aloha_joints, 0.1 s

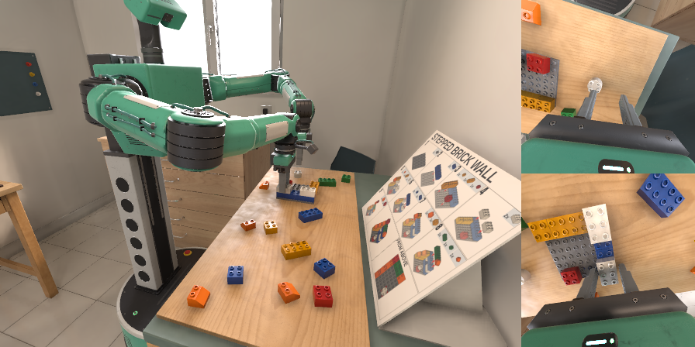R joints 83 25 -93 103 -98 85 81, 538 -45 53, 0 0 -100, -4 -100 0, 41. L joints 98 42 -109 108 91 -75 70, 552 184 73, 0 0 -100, -8 100 0, 44. Torso joints 629. Base. Camera 689 -795 406, -28 89 -37, 96 30 -1
[1.710, 0.728, -1.897, 1.889, 1.594, -1.312, 1.218, 0.40, 1.454, 0.441, -1.626, 1.798, -1.705, 1.491, 1.406, 0.37, 0.629, 0.000, 0.000, 0.000]

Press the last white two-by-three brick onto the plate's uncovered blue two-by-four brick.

[1.710, 0.728, -1.897, 1.889, 1.594, -1.312, 1.218, 0.40, 1.454, 0.441, -1.626, 1.797, -1.705, 1.492, 1.406, 0.41, 0.629, 0.000, 0.000, 0.000]
